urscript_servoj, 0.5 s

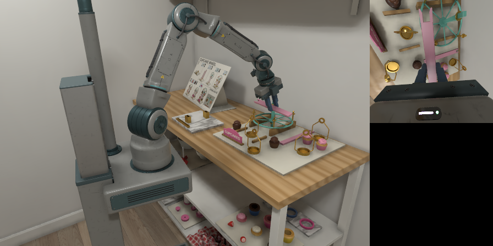R joints -33 28 -37 104 31 36 65, 625 49 1041, 35 4 -93, 93 7 36, 23. Torso joints 547. Base. Camera -108 -881 1464, 30 87 -39, 94 -35 -5
servoj([-0.5830, 0.4834, -0.6492, 1.8088, 0.5394, 0.6274, 1.1430])
rq_move(202)
set_torso([0.547])
set_base([0.000, 0.000, 0.0000])

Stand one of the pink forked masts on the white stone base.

servoj([-0.3783, 0.4509, -0.4056, 1.8125, 0.6207, 0.7441, 0.6721])
rq_move(255)
set_base([0.000, 0.000, 0.0002])
